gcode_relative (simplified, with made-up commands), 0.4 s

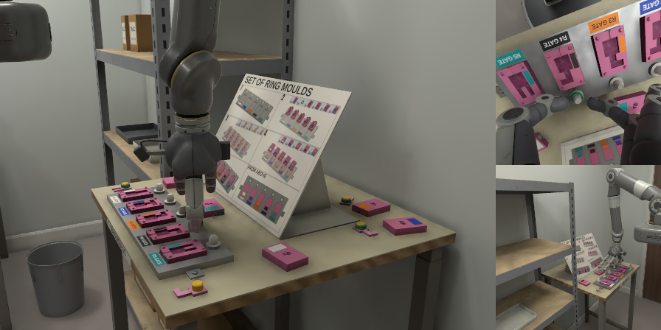R 379 -76 33, 3 7 -100, 37 92 8, 30, tips 0 -28 158, 30 122 160, 0 25 160, -30 123 158. Base. Camera 95 -827 376, 45 85 -28, 89 -46 0

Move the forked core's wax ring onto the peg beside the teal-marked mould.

G91 G1 X-0.4 Y0.5 Z32.8
M100 (index) 0.0 1.3 -1.1
